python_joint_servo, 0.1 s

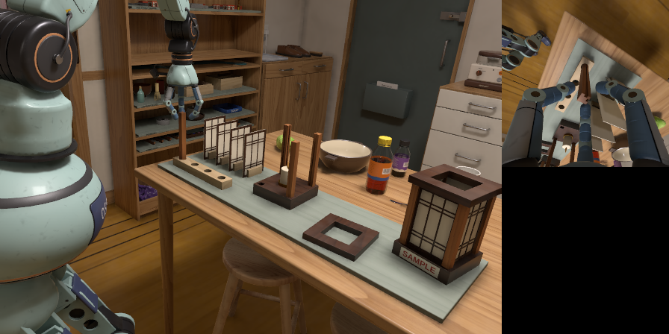R joints -55 36 100 -10 40 33, 280 426 181, 1 0 -100, 87 50 1, 37, tips 0 -26 147, 23 13 147, -23 14 147. Torso joints 285. Base. Camera 156 -765 510, 26 89 -38, 96 -26 6
arm.servo_j([-0.965, 0.628, 1.741, -0.178, 0.707, 0.576])
arm.gripper.move(0.037)
arm.move_thumb(0.000, -0.026, 0.147)
arm.move_index(0.023, 0.013, 0.147)
arm.move_middle(-0.023, 0.014, 0.147)
torso.move(0.285)
base.move(0.000, 0.000, 0.000)

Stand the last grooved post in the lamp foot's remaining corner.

arm.gripper.move(0.032)
arm.move_thumb(0.000, -0.024, 0.148)
arm.move_index(0.020, 0.012, 0.148)
arm.move_middle(-0.022, 0.012, 0.148)
